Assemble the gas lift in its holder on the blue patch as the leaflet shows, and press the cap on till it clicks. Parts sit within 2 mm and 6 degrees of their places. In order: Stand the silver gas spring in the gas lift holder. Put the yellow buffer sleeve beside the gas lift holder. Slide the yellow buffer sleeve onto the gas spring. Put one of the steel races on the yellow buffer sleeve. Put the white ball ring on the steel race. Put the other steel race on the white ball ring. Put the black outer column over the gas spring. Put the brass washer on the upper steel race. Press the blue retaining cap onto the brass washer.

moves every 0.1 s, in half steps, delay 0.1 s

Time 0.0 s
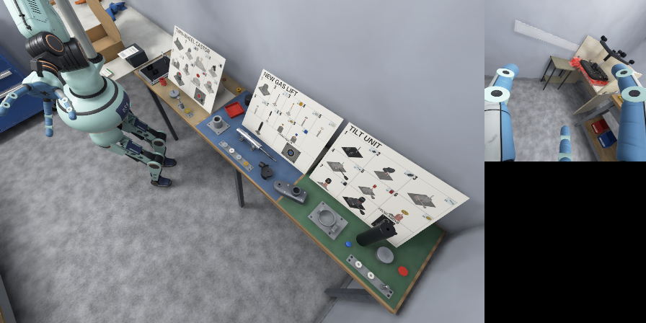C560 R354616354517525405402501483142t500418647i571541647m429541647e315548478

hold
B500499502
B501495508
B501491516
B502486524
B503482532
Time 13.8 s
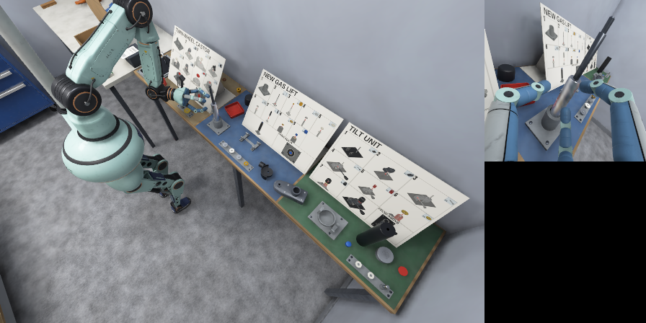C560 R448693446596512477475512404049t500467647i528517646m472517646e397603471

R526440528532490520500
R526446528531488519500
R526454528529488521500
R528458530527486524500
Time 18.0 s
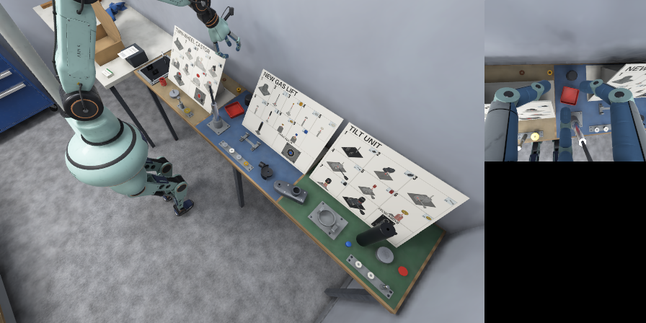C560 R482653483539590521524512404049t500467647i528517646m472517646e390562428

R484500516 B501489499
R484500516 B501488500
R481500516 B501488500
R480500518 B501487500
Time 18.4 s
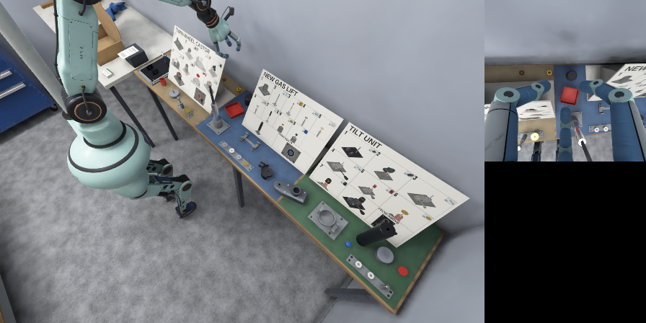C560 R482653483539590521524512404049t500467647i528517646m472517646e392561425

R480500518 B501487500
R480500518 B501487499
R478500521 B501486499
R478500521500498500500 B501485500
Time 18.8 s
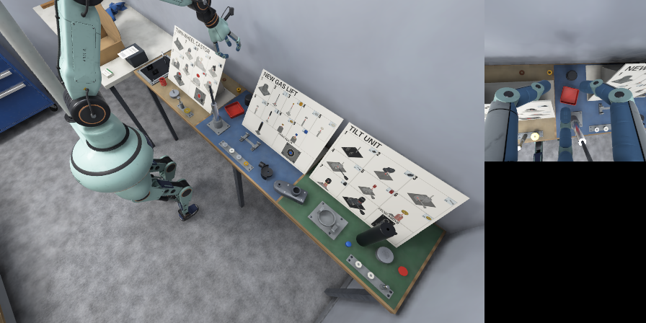C560 R482653483539590521523512404049t500467647i528517646m472517646e394561422

R479500519 B501485500
R478500521 B501485499
R477500523 B501485499
R477500523 B501484500
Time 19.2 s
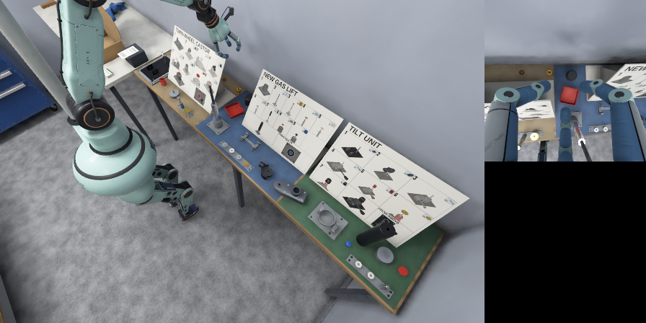C560 R482653483539590521524512404049t500467647i528517646m472517646e397560419

R477500523 B501484500
R477502523 B501484500
R474502523 B502483499
R474500523 B502483499
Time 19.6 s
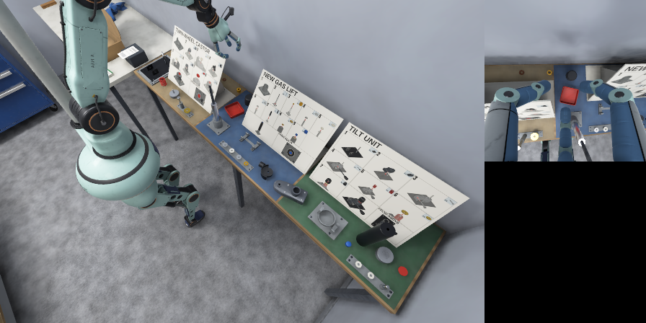C560 R482653483539590521524512404049t500467647i528517646m472517646e401560415

R477500523 B501483499
R475500524 B501483500
R474500523 B501483500
R474500526 B501483500
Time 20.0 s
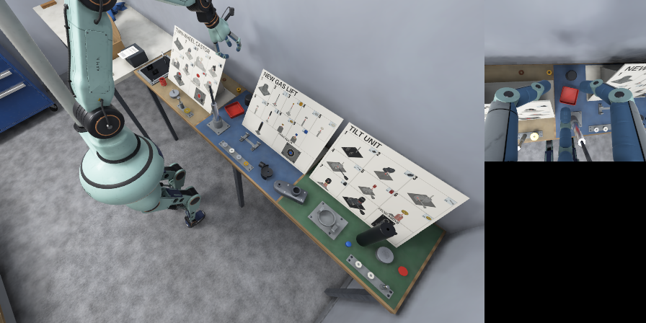C560 R482654483539590521524512404049t500467647i528517646m472517646e404560412

R474500526 B502483499
R474500523 B502483499
R473500525 B501482500
R474500523 B501483500
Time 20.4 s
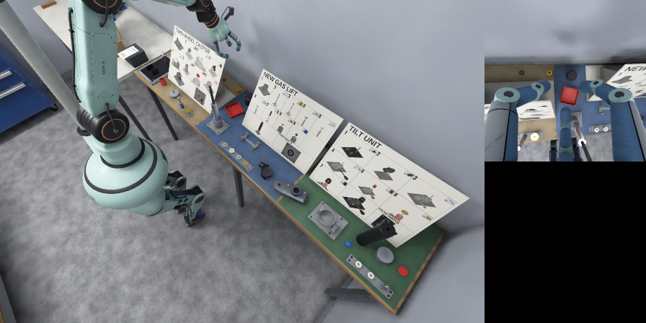C560 R482654483539590521524512404049t500467647i528517646m472517646e408560408

R474500523 B501483499
R474500526 B501483499
R475500524500498500500 B502483500
R475500521 B502483500
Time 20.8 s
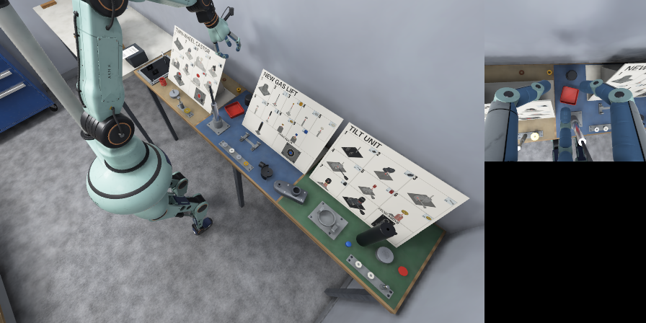C560 R482654483539590521524512404049t500467647i528517646m472517646e413560405

R477500523 B501483499
R475500524 B501483499
R474500523 B501484500
R477500523 B501484500
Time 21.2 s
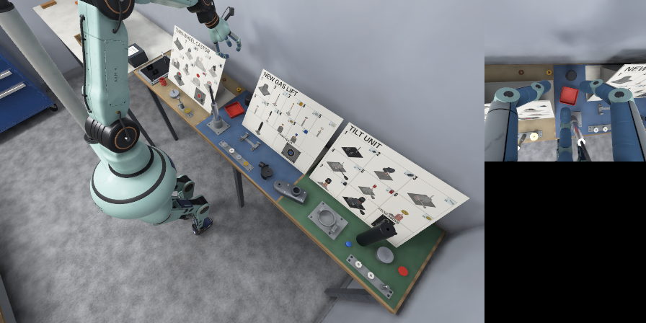C560 R482654483539590521524512404049t500467647i528517646m472517646e417561402

R477500523 B501484499
R477500523 B502484499
R478500521 B502485500
R478500521 B501485500
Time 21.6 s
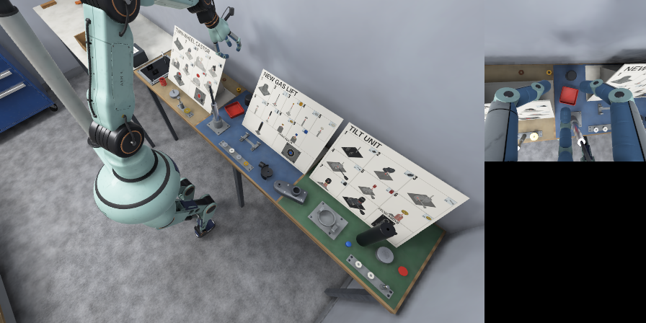C560 R482653483539590521524512404049t500467647i528517646m472517646e421562399

R478500521 B501486500
R477500518 B501486499
R479500519 B501486499
R481500521 B501487500
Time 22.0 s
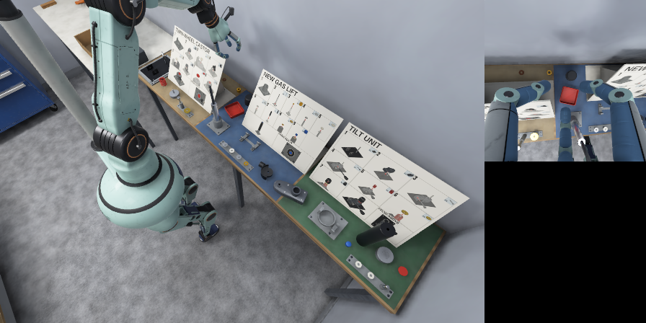C560 R482654483539590521524512404049t500467647i528517646m472517646e424562397

R483500517 B501487500
R481500516 B501488500
R481500516 B501488500
R483500517 B501489500
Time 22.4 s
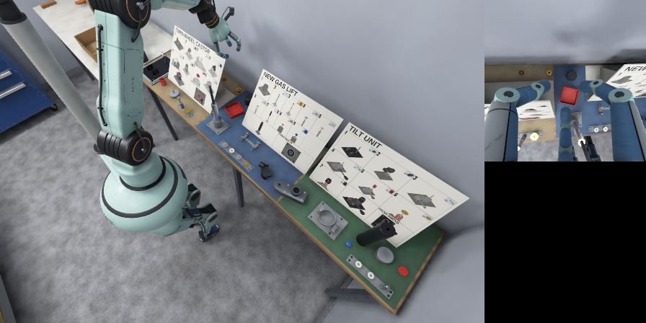C560 R482653483538590521524512404049t500467647i528517646m472517646e427563395

R484500516 B501489499
R485500514 B501490499
R486500512 B500490500
R486500512 B500491500
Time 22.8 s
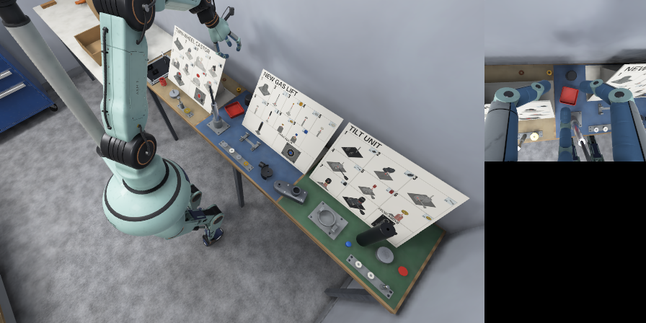C560 R482653483538590521524512404049t500467647i528517646m472517646e430564394

R486500512 B501492500
R487500511 B501492500
R489502512 B501493500
R491500509 B500493499
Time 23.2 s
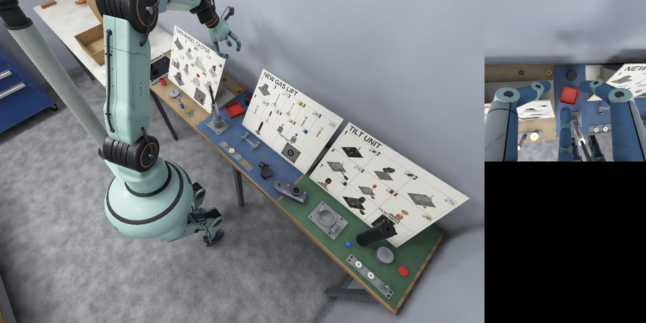C560 R482654483538590521524512404049t500467647i528517646m472517646e432565393

R491500509 B500494499
R491500506500498500500 B500495500
R493500507 B501496500
R495500507 B501496500
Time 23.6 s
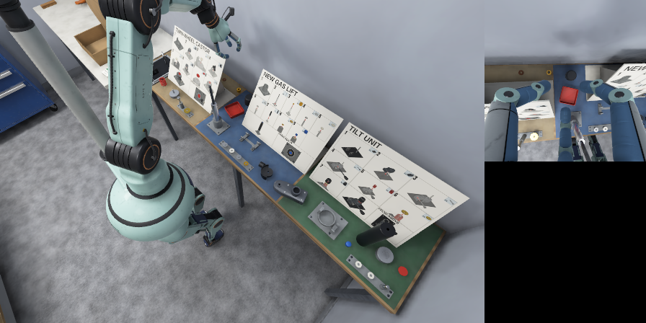C560 R482654482538590521524512404049t500467647i528517646m472517646e433565392

R497500505 B500497500
R496500502 B500497500
R496498502
R499500502
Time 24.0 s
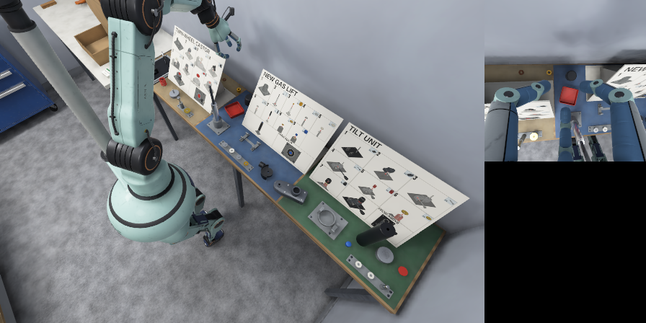C560 R482654483538590521524512404049t500467647i528517646m472517646e434566392

hold
hold
hold
R500500500
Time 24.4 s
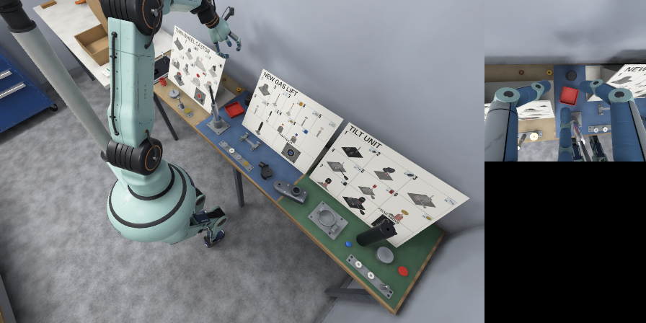C560 R482654483538590521524512404049t500467647i528517646m472517646e434566392

hold
hold
R500500500483458490500t500505500i497498500m503497500
R500500500464416482500
R500500500459404478500m503498500
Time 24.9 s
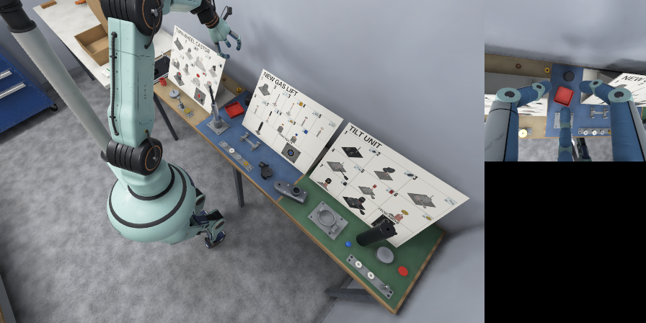C560 R482654483538590521545502411045t500469647i527516646m473516646e434566392

R500500500459402478500t500507498i492495498m508495498
R500500500459402478500t500501500i499499500m501500500
R500500500459402478500t500507498i492495497m508495497
R500500500457402477500t500497501i502501501m498502501
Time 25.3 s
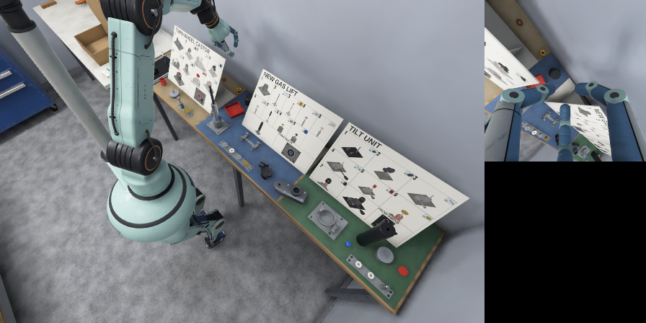C560 R482654483538590521590469469035t500474646i522513645m478513645e434566392

R500500500457402477500
R500500500456400479500
R506504499461406482500
R521528498480440501500
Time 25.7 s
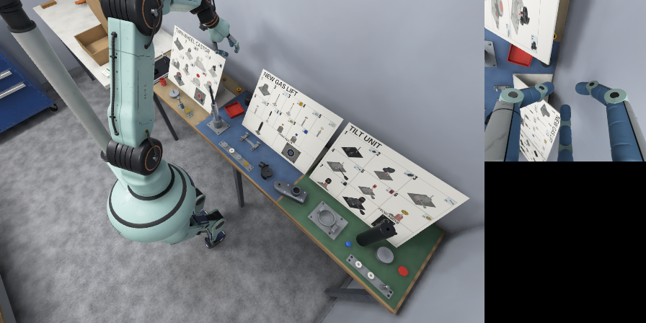C560 R482654483538590521577457547038t500472647i523513646m477514646e434566392

R541556494496476519500m499500500
R555576495502492531500
R558584494505494535500
R556592493505492535500
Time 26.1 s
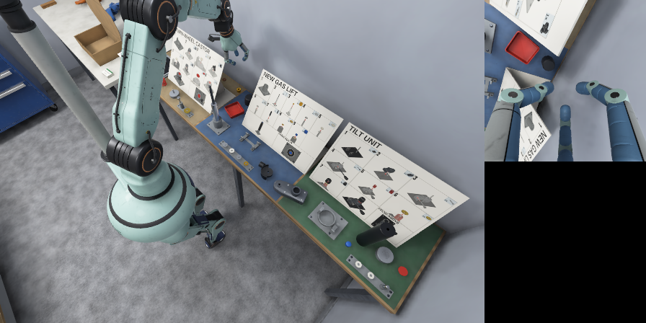C560 R491667482520595524571470564039t500472647i523513646m476514646e442570395

R551594494504494532500
R538602495505496528500
R523606495505496521500
R507606497502498511500
